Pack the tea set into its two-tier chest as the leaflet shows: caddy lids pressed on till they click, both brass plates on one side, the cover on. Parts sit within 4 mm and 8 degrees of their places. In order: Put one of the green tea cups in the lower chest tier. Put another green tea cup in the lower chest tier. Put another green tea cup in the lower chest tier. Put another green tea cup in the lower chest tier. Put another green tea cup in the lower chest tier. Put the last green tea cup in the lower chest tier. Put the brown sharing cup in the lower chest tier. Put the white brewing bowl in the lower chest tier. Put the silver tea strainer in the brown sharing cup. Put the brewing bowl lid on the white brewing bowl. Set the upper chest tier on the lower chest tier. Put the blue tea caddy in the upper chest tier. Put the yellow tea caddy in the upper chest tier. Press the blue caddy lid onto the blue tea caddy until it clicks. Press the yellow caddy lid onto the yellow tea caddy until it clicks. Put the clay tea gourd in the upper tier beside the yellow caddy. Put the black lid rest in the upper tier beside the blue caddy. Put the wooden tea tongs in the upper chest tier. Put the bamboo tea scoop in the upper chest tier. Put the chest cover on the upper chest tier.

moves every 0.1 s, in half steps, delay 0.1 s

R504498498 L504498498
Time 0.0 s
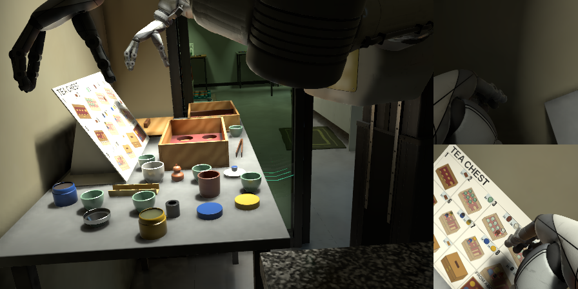C517 R443523552500600500404500470104t509490633i525612635m507613635r489613631e540432592 L442515392500600500595500530104t509510633i525388635m506387635r489387631e524500340

B496497495
B487490481
L505496504 B474482463
B463475448
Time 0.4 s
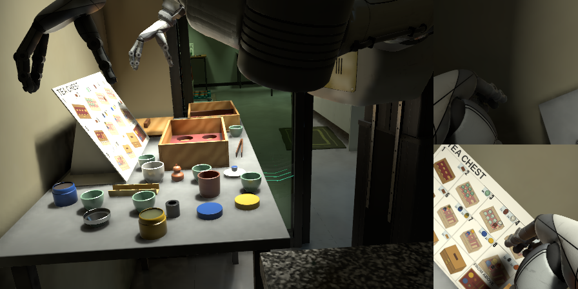C517 R448523560501600501403501474104t509490633i525612635m507613635r489613631e545432596 L441516399501600501597499526104t509510633i525388635m506387635r489387631e523500344

B456470440
B454469438
B458472442
B467478453
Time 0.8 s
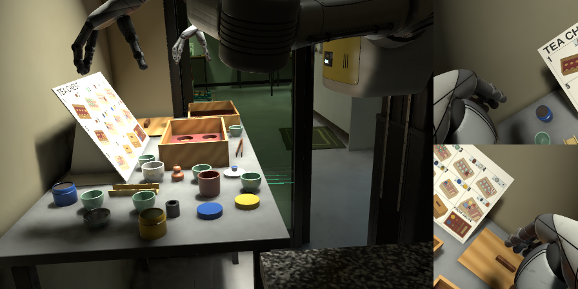C517 R482523603500600499400500491104t509490633i525612635m507613635r489613631e580432618 L447514446500600499600500509104t509510633i525388635m506387635r489387631e517500374

R495496488 B479486470
B491494487
hold
hold
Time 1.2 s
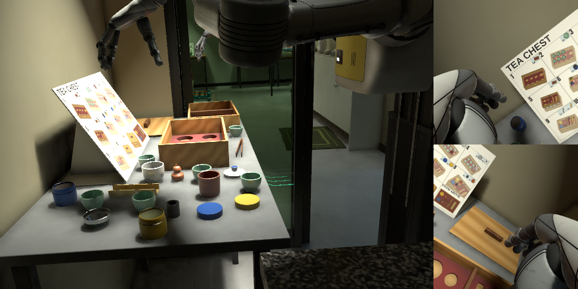C517 R497523617500600500400500498104t509490633i525612635m507613635r489613631e601433629 L451515463500600500600500502104t509510633i525388635m506387635r489387631e515500391

hold
hold
hold
hold
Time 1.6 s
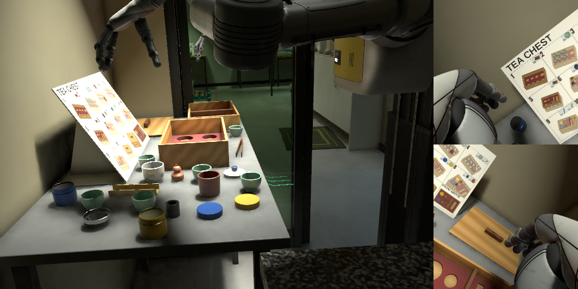C517 R497523617500600500400500498104t509490633i525612635m507613635r489613631e601432628 L451515463500600500600500502104t509510633i525388635m506387635r489387631e515500391

hold
hold
hold
hold
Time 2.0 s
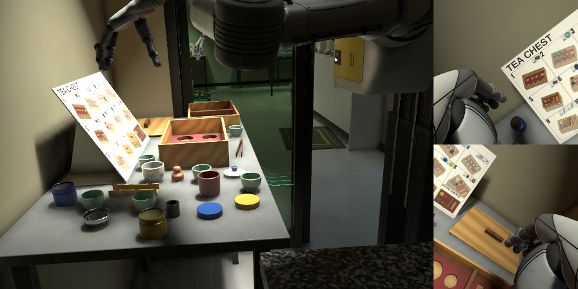C517 R496523617500600500400500498104t509490633i525612635m507613635r489613631e601432628 L450515463500600500600500502104t509510633i525388635m506387635r489387631e515500391

Li499500500m500503500
Li497500500m499521497r499514501
Li494500500m499551481r499542493
Li493500500m500559454r500565465
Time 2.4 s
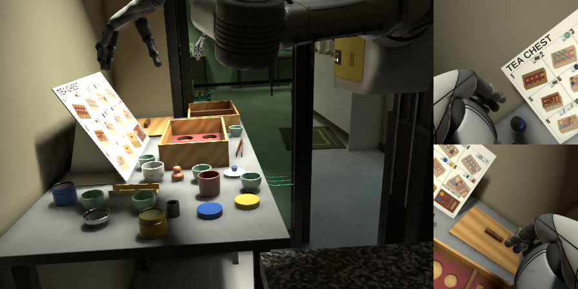C517 R497523617500600500400500498104t509490633i525612635m507613635r489613631e601432628 L451515463500600500600500502094t509510633i522388635m506412631r488404632e515500391

Lm501541451r501554446
Li497500500m501515465r502527452
hold
Lr501501492
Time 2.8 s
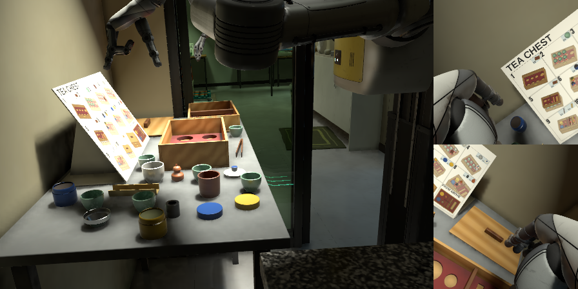C517 R497523617500600500400500498104t509490633i525612635m507613635r489613631e601432628 L451515463500600500600500502073t509510633i517388635m506452582r489458578e515500391

Lt501497501i500503501r500499495
L497500492497502500500t501494501i500507501
L490504484496504499500t502491501i500510501
L480528472491506498500t502490500i500511500
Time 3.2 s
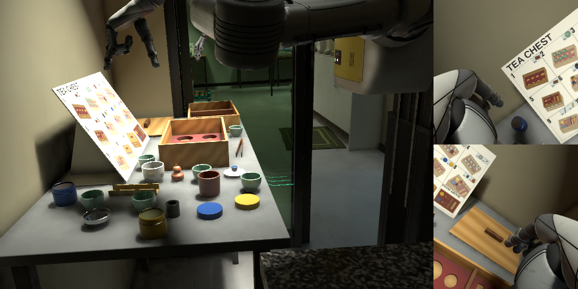C517 R497523617500600500400500498104t509490633i525612635m507613635r489613631e601432628 L450515462500600498600500501066t509506634i516394636m506453581r489457571e515500391

L468562461487508497500t502491500i500510500
L462586456486510498500t502491500i500510500
L461594453484512500500t502490500i500505500
L463598452484512500500t501497500i500504500
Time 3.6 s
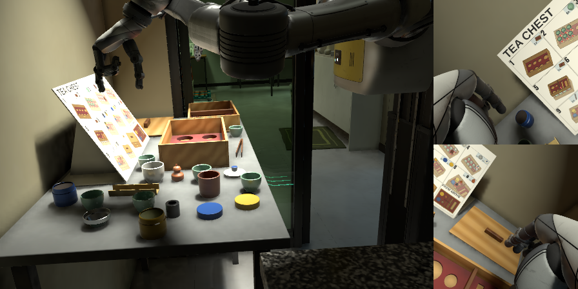C517 R496523617500600500400500498104t509490633i525612635m507613635r489613631e601432628 L441531453503599488600497493046t512492634i516407636m506453581r489457571e517506388

L461598453483512501500t501497500i500503500
L461598453483512501500e508534499
L461598453483512501500t500489499i500511499m500500498r500500498e506530502
L461596453483512501500t500501500i500501500m500500499r500500501
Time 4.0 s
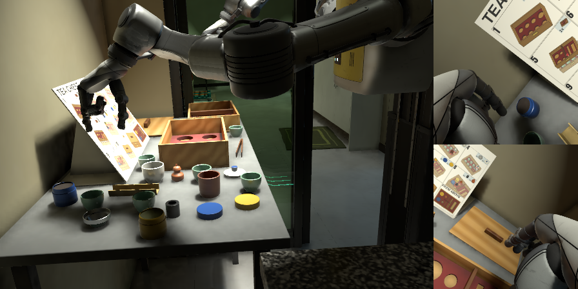C517 R496523617500600500400500498104t509490633i525612635m507613635r489613631e601432628 L433552443502597475599494485039t512488634i516412635m506453580r489457571e519513388

L463598454485512502500t500500499i500498500r500500501
L471584464487510502500t500503500m500500501r500500501
L481566473490508502500
L489538485
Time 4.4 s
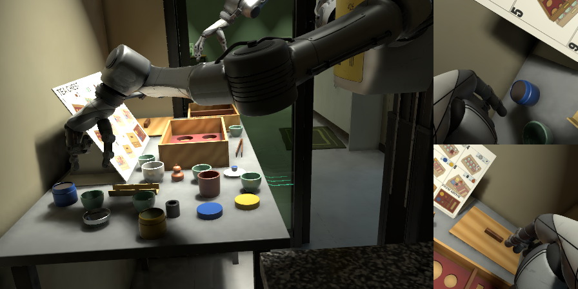C517 R496523617500600500400500498104t509490633i525612635m507613635r489613631e601432628 L426569435500594466598492479040t512488634i516410635m506453580r489457572e519518390

hold
hold
hold
hold
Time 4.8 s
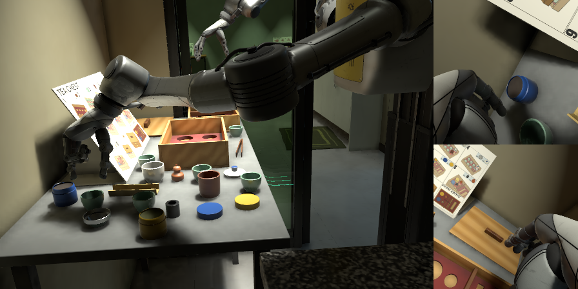C517 R497523617500600500400500498104t509490633i525612635m507613635r489613631e601432628 L425572434499594465597493478040t512488634i516410635m506453580r489457571e520520390

hold
L503498497
hold
L504496498
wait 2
L503514497
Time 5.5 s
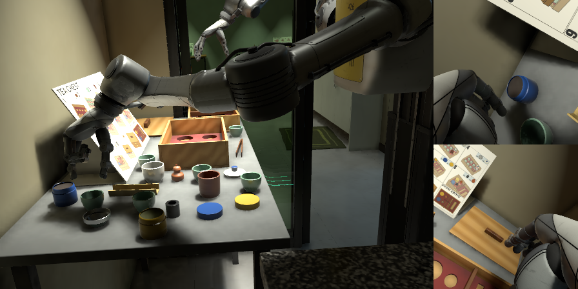C517 R497523617500600500400500498104t509490633i525612635m507613635r489613631e601432628 L425572434499594465597493478040t512488634i516410635m506453580r489457571e520520390

L503532497
L503548497
L501552498t500498500i500502500
L503544497t501495500i500505500e502518510
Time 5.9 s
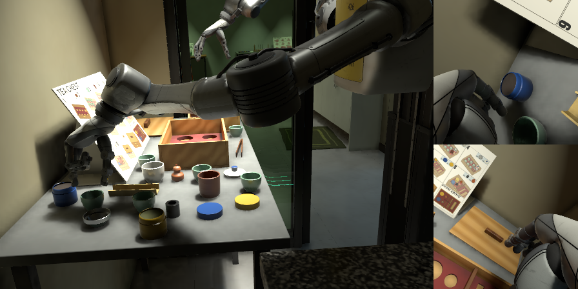C517 R496523617500600500400500498104t509490633i525612635m507613635r489613631e601432628 L425579434499594465597493478040t512488634i516410635m506453580r489457571e521525391

L503528500t502492500i500509500
L501512498t502491500i500510500
Lt501492500i500505500
Lt499503500i500501500
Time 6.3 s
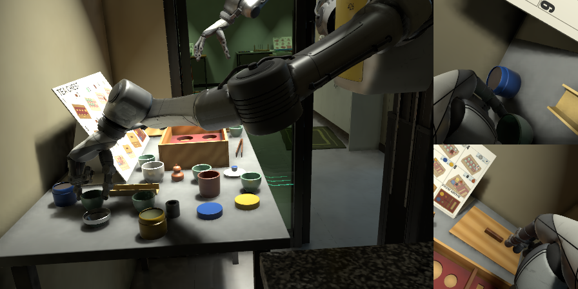C517 R497523617500600500400500498104t509490633i525612635m507613635r489613631e601432628 L425585434499594465597493478030t513481634i516418636m506453580r489457571e521526392

Lt499498500i500506499m500500498r500500499
Lt500493499i501512498m500500496r500500497
Lt500489498i501512498
L504496498t501485498i501513498m500500497r500500497
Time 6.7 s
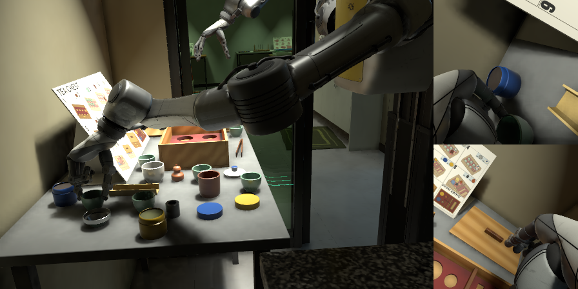C517 R496523617500600500400500498104t509490633i525612635m507613635r489613631e601432628 L425585434499594465597493478029t513482634i517420635m506453577r489457570e521526392

L504482498t501486498m500500497r500500497
L504466501t501486498m500500497r500500497
L512450516500504500500t500487498m500500497r500500497
L527442536500506500500t501487498m500500497r500499497
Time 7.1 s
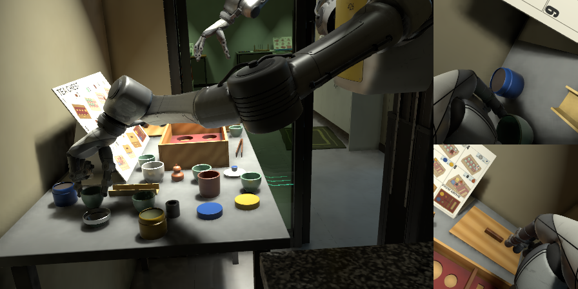C517 R496523617500600500400500498104t509490633i525612635m507613635r489613631e601432628 L426581434499594465597493478028t513481634i516420635m506453574r489457566e521524391

L542446558500508500500t501487498m501500497r500499497
L553456576500512500500t501487498m501500497r500499497e492490506
L561466585500514500500t500487498m500500497e488492514
L561472588500514497500t500487498m500499497r500499498e487498521
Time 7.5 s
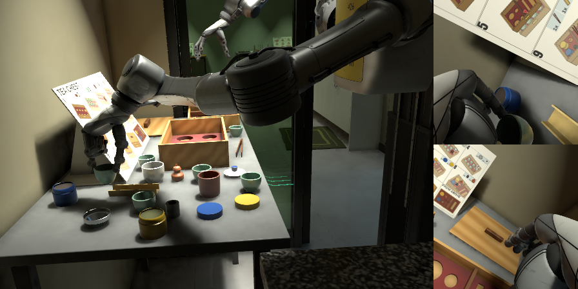C517 R497523617500600500400500498104t509490633i525612635m507613635r489613631e601432628 L435570448495594465595494470028t513481634i516420635m507453570r489455562e520522391

L561474588500512497500t500487498e484500528
L563476589501512498500t500487498r500498499e482500532
L563476589500514500500t500487498
L563476589498514499500t500487498
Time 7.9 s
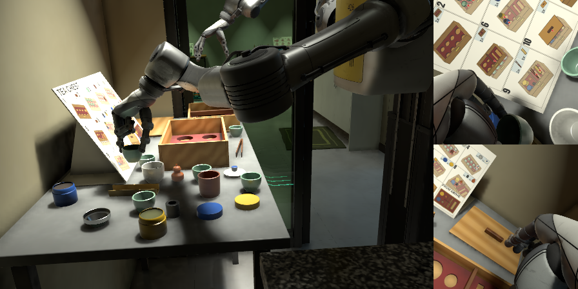C517 R496523617500600500400500498104t509490633i525612635m507613635r489613631e601432628 L446566464493594466593494463029t513481634i516420635m507452568r489454561e518522395

L563476589500514497500t500487498
L563476589501514498500t500487498
L563484589501514498500t500487498
L560494584500512500500t500487498e481504558
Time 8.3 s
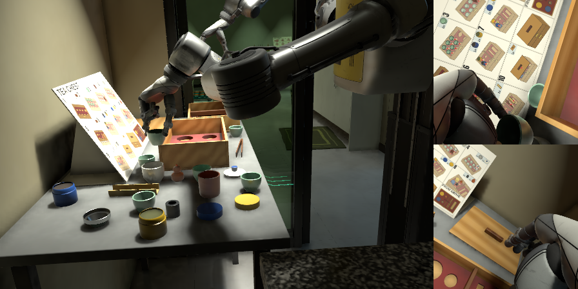C517 R496523617500600500400500498104t509490633i525612635m507613635r489613631e601432628 L460561486489594467588493452029t513481634i516420635m507452568r489453560e513523407

L550514570500510500500t500487498e488510550
L538534551500508500500t500487498
L523548528t500487498
L512546511501502498500t500487498
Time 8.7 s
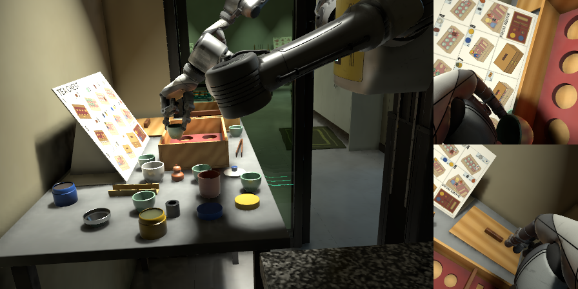C517 R497523617500600500400500498104t509490633i525612635m507613635r489613631e601432628 L469564499487594467584493447029t513481634i516420635m507452568r489453560e512525414

L506528502t500487498
Lt500487498
Lt500487498
L503498497t500487498
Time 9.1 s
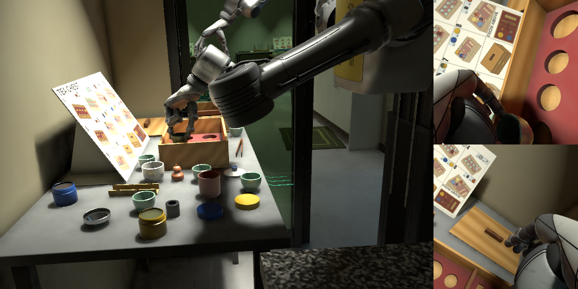C517 R497523617500600500400500498104t509490633i525612635m507613635r489613631e601432628 L470571500487594468584493446029t513481634i516420635m507452568r489453560e513529415

Lt500487498
Lt500487498
L501510498t500487498
L501528498t500487498
L503542500t500487498
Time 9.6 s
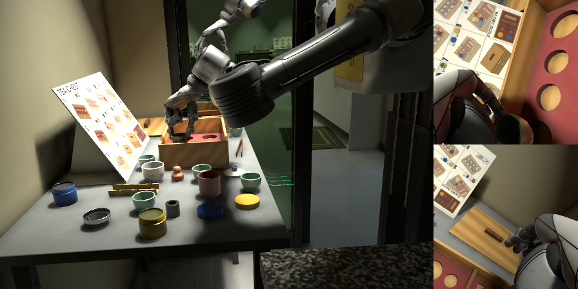C517 R497523617500600500400500498104t509490633i525612635m507613635r489613631e601432628 L470572500487594468584493446029t513481634i516420635m507452568r489453560e514531415

L501546498t500487498
L503540497t500487498
L503528497t500487498
L501516498t500487498
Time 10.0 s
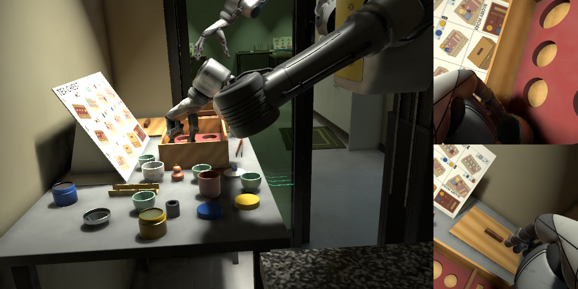C517 R496523617500600500400500498104t509490633i525612635m507613635r489613631e601432628 L470581500487594468584493446029t513481634i516420635m507452568r489453560e515535416

L501506498t500487498
Lt499487498
Lt500487498i502513498
Lt499487498
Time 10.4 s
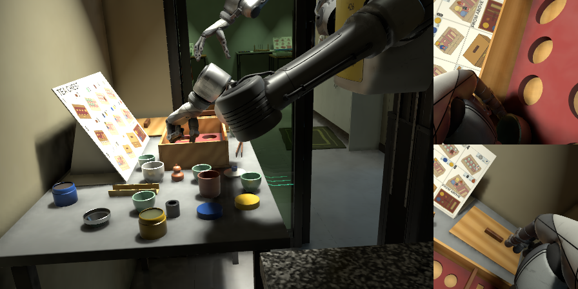C517 R497523617500600500400500498104t509490633i525612635m507613635r489613631e601432628 L470583500487594468584493446029t513481634i516420635m507452568r489453560e516536416

Lt500493499i501507499
L503500500t500499500i499500500
Lt500501500i499499500
hold
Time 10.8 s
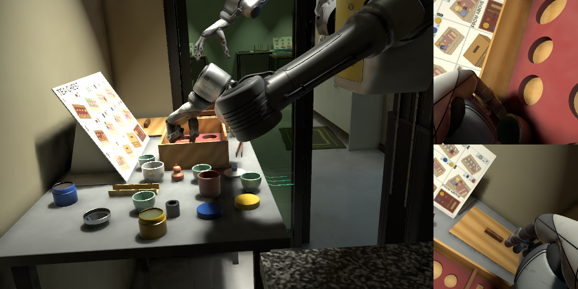C517 R496523617500600500400500498104t509490633i525612635m507613635r489613631e601432628 L470583500487594468584493446029t513481634i516420635m507452568r489453560e516536416

L501500498t500501500i500499500
Lt500501500
L503484497t499504500i500496500e493486499
L503460497
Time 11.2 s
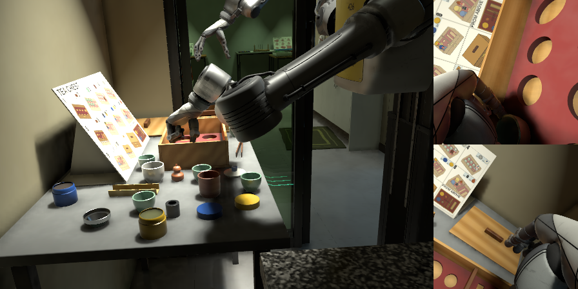C517 R496523617500600500400500498104t509490633i525612635m507613635r489613631e601432628 L470583500487594468584493446032t513484634i516418636m507452568r489453560e516535415

L503434497500502500500t500502500m500500501
L502416494501504498500i500498500m500501506r500502505
L509422484505508497500t500501500i501496500m500502508r500503507
L515446471510514495500t500502500i501496500m500502508r500503507
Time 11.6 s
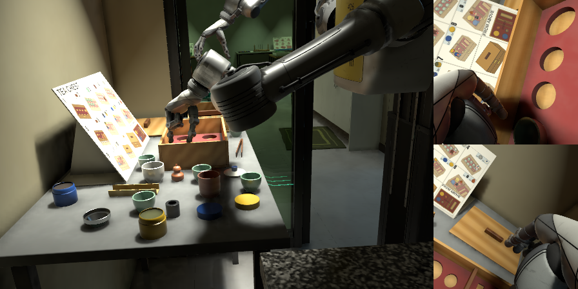C517 R496523617500600500400500498104t509490633i525612635m507613635r489613631e601432628 L470572500487594469583493445037t513486634i516415635m507452569r489454561e513530414

L520472456515520492500m500500506r500501506
L525490447518526489500m500499504e532488408
L526500443520530486500m500499503r500500503e542490404
L526504443519530485500
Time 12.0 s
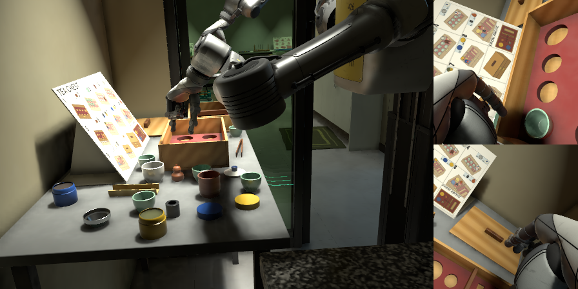C517 R496523617500600500400500498104t509490633i525612635m507613635r489613631e601432628 L475564491489598481572495431040t512488634i517411635m507453579r489456570e519526395

L526506443519530482500
L526508443519530482500
L526508443517530480500
L525508444516530479500
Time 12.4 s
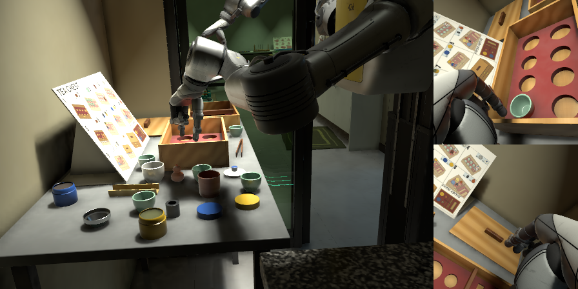C517 R497523617500600500400500498104t509490633i525612635m507613635r489613631e601432628 L480566482497600494557497418040t512488634i517411635m507453580r489457571e527523382

L522510445514530481500
L522514447513530479500
L520520456510524482500
L512528471508516488500
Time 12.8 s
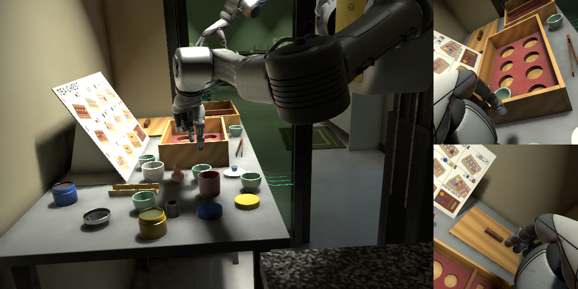C517 R497523617500600500400500498104t509490633i525612635m507613635r489613631e601432628 L486569470512599503535499406040t512488634i517411635m507453580r489457571e535516370

L507526482504508493500
hold
L501502498
hold
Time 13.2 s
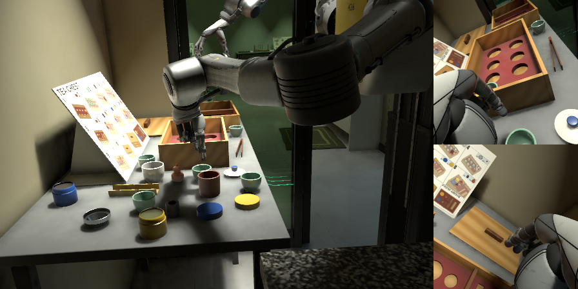C517 R496523617500600500400500498104t509490633i525612635m507613635r489613631e601432628 L487573467516599505530500405040t512488634i517411635m507453580r489457571e536518369

hold
L501514498
L501530498
L501544498
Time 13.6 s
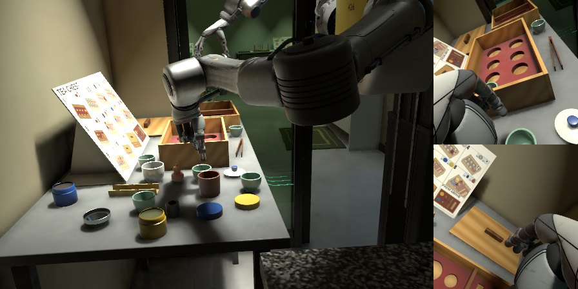C517 R497523617500600500400500498104t509490633i525612635m507613635r489613631e601432628 L487575467516599505530500404040t512488634i517411635m507453580r489457571e536519370

L501550498500500500500i500502500
L503542500t501496500i500505500
L503528500t501493500i499508500
L503512497t502490500
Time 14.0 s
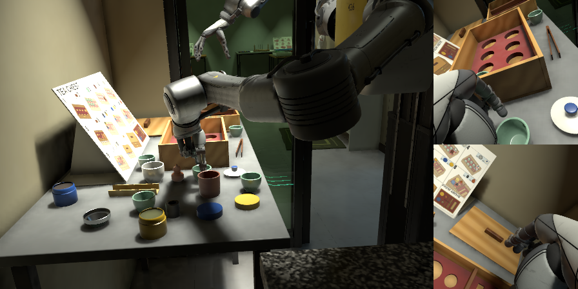C517 R496523617500600500400500498104t509490633i525612635m507613635r489613631e601432628 L487583467517598505529500404039t512488634i517413636m507453580r489457571e536524371

Lt502492500i500505500
L501498498t499503500i500502500
Lt499500500i501507499m500500499r500500499
Lt500494499i502512498m500500496r500500497
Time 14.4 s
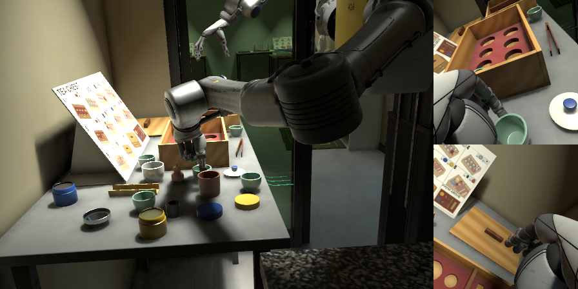C517 R497523617500600500400500498104t509490633i525612635m507613635r489613631e601432628 L487585467517598505530500404030t513481634i516418636m507453580r489457571e537525371

Lt500489499i501513498
L503496500t500489498i501510498m500500497r500500497
L503480500t501486498i501512498m500500497r500500497
L503462500500502500500t501485498i501513498m500500497r500500497
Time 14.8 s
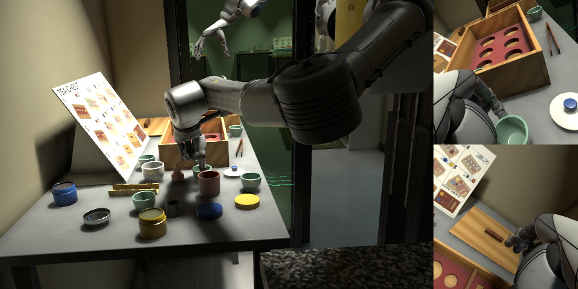C517 R496523617500600500400500498104t509490633i525612635m507613635r489613631e601432628 L487585467517598505530500404029t513483634i516422635m507453576r489457568e537525371

L503440505500508500500t501486498m500500497r500500497
L504426514500514500500t501486498m500500497r500499497
L503430527500524500500t501486498m500500497r500499497
L504446535501534498500t501487498m500500497r500499497
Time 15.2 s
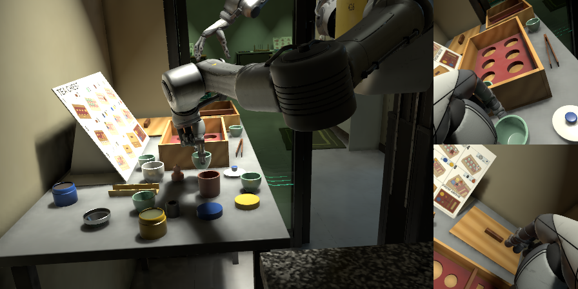C517 R497523617500600500400500498104t509490633i525612635m507613635r489613631e601432628 L487574469516599504525500403028t513482634i516422635m507453572r489456564e534519371

L506462539501538498500t501487498m500500497
L507470541500540500500t501487498m500499498r500499498
L507476541500540500500t501487498m500499498
L507478541500540500500t501487498r500498499
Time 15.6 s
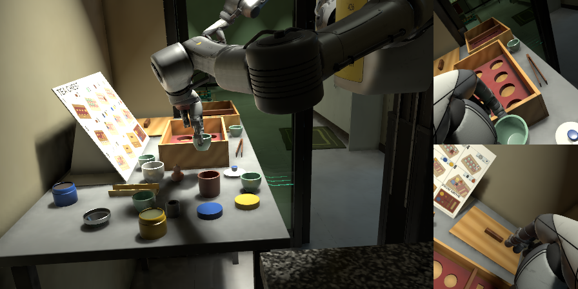C517 R496523617500600500400500498104t509490633i525612635m507613635r489613631e601432628 L488565478517599499494500400029t513482634i516422636m507452569r489455561e523515382

L508478539498538499500t501487498e456484560
L508478539498538499500t501487498
L507478541500540500500t501487498
L507478541500540500500t501487498
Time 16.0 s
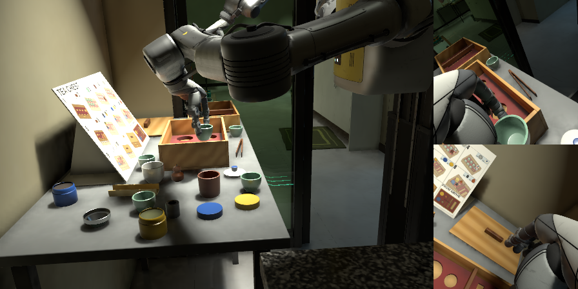C517 R496523617500600500400500498104t509490633i525612635m507613635r489613631e601432628 L489560486517598494466500406029t513482634i516422636m507452568r489453560e515512395

L508480539500538500500t501487498
L508482539500538500500t501487498
L508494539500538500500t500487498
L508512536500536500500t500487498
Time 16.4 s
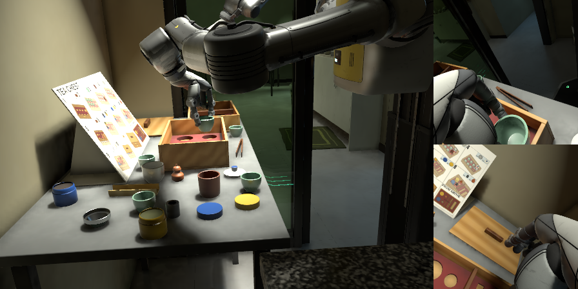C517 R496523617500600500400500498104t509490633i525612635m507613635r489613631e601432628 L490557495514598490441500419029t513482634i516422636m507452568r489453560e509511409

L506544529500528500500t500487498
L504566520500520500500t500487498
L505570510500512500500t500487498
L503556503t500487498e504524517
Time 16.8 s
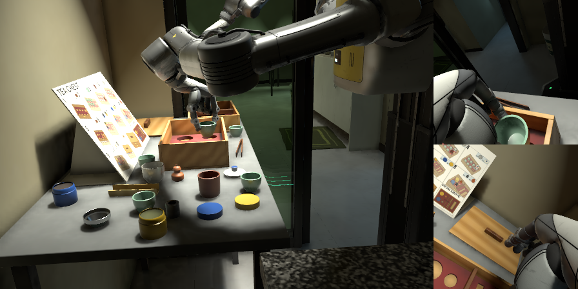C517 R496523617500600500400500498104t509490633i525612635m507613635r489613631e601432628 L491565500513598487427501431029t513482634i516422636m507452568r489453560e508515417

L504532498t500487498
L503508497500500503500t500487498
Lt500487498
Lt500487498
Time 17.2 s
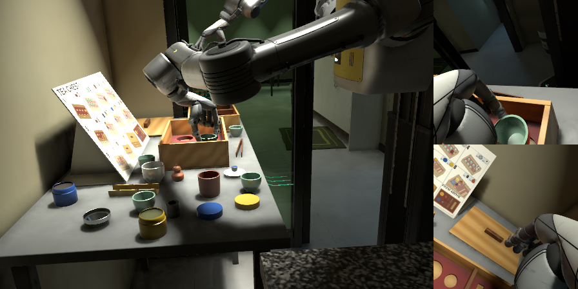C517 R496523617500600500400500498104t509490633i525612635m507613635r489613631e601432628 L491573501512598487426500433029t513482634i516422636m507452568r489453560e508519419

L501500498t500487498
L501514498t500487498
L503528500t500487498
L503536500t500487498
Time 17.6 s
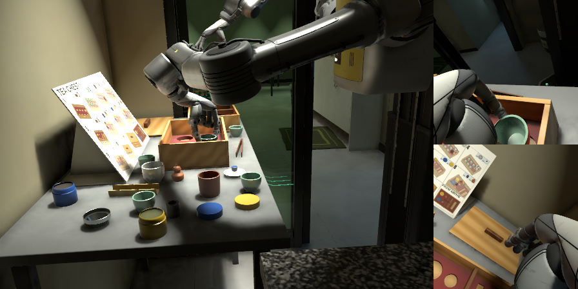C517 R497523617500600500400500498104t509490633i525612635m507613635r489613631e601432628 L491575501512598487426500433029t513482634i516422636m507452568r489453560e508519419

L501534498t500487498
L501526498t500487498
L504518498t500487498
L504510498t500487498
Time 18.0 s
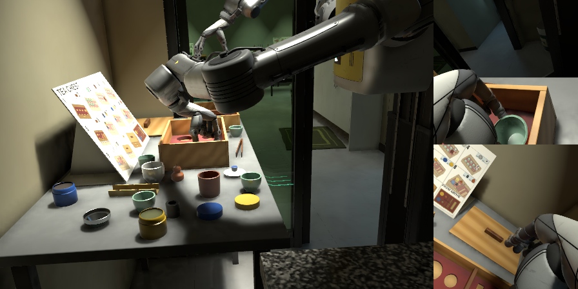C517 R496523617500600500400500498104t509490633i525612635m507613635r489613631e601432628 L491582501512598487426500433029t513482634i516422636m507452568r489453560e510523420

L503502497t500487498
Lt500487498
Lt500487498
Lt500490499i502510498
L501498498t500497500i501503500
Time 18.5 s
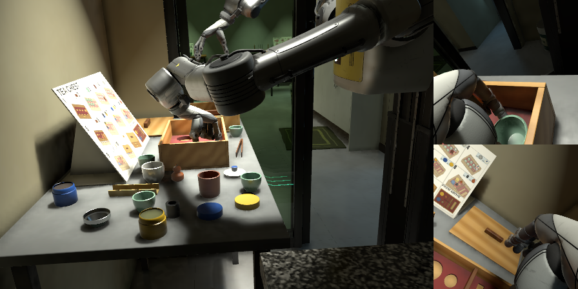C517 R496523617500600500400500498104t509490633i525612635m507613635r489613631e601432628 L491583501512598487426500433029t513482634i516422636m507452568r489453560e510524420

L501500498t500501500i500499500
hold
Lt500501500i499499500
Li500499500
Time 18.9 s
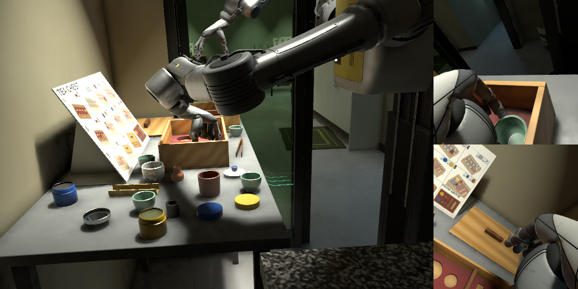C517 R496523617500600500400500498104t509490633i525612635m507613635r489613631e601432628 L491583501512598487426500433032t513484634i516420636m507452568r489453560e510524420

L501494498t500503500i500497500
L501472498t499504500i500493500m500501504r500501503
L503446497m500501506r500503506
L501430493502496501500t500501500i500496500m500500507r500503507
L498428487502492501500m500500507r500502507e493460478
